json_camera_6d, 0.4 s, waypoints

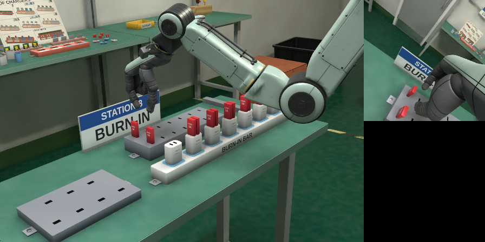R -104 -44 1179, 4 93 37, -71 -23 66, 18, tips 19 30 148, 20 82 150, 8 52 89, -14 49 80. Camera 540, -3 -93 -38
{"arm": {"position": [-0.104, -0.044, 1.179], "rotation": [-0.701, 0.290, -0.651, -0.712, -0.234, 0.662], "gripper": 0.018, "thumb": [0.019, 0.030, 0.148], "index": [0.020, 0.082, 0.150], "middle": [0.008, 0.052, 0.089], "ring": [-0.014, 0.049, 0.080]}}

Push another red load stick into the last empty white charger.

{"arm": {"position": [-0.132, -0.010, 1.211], "rotation": [-0.692, 0.291, -0.661, -0.721, -0.238, 0.650], "gripper": 0.018, "thumb": [0.019, 0.030, 0.148], "index": [0.020, 0.081, 0.150], "middle": [0.008, 0.052, 0.089], "ring": [-0.014, 0.049, 0.079]}}
